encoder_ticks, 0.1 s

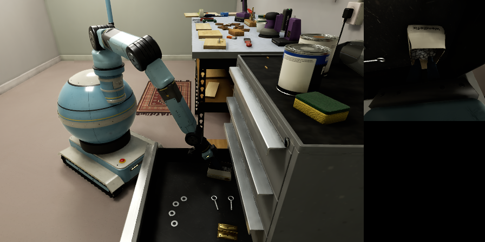R joints 20 85 22 82 -45 -10 -11, 926 20 74, 47 33 -82, -57 82 0, 19. Camera 1328 -827 879, -52 69 -51, 80 59 -1
2277,3010,2297,2985,1538,1936,1921,19

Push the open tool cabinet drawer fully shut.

2286,2962,2282,3050,1550,1913,1918,19
